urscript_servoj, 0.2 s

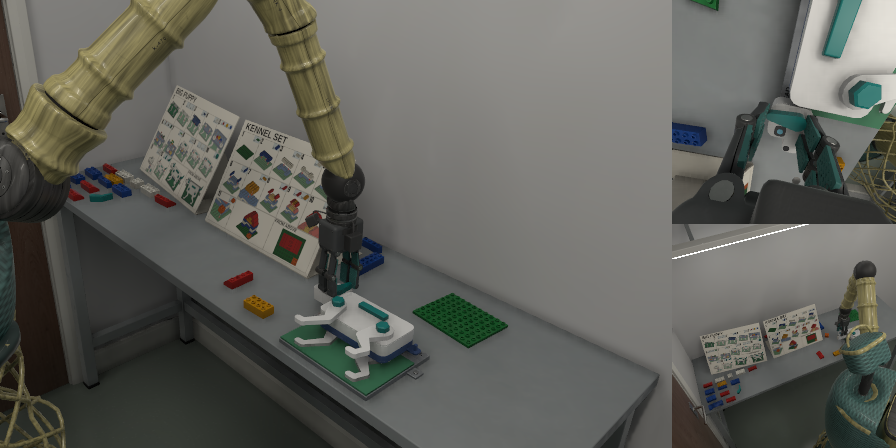R joints 153 34 -46 117 -2 -21 76, 406 -692 73, 0 0 -100, -78 62 0, 48. Torso joints 633. Base. Camera -781 -903 781, 89 17 -43, 20 -98 3
servoj([2.6678, 0.5881, -0.8006, 2.0476, -0.0420, -0.3600, 1.3257])
rq_move(146)
set_torso([0.633])
set_base([0.000, 0.000, 0.0000])

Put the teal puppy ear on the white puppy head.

servoj([2.6673, 0.5897, -0.8014, 2.0465, -0.0425, -0.3606, 1.3247])
rq_move(120)
set_base([0.000, 0.000, -0.0001])
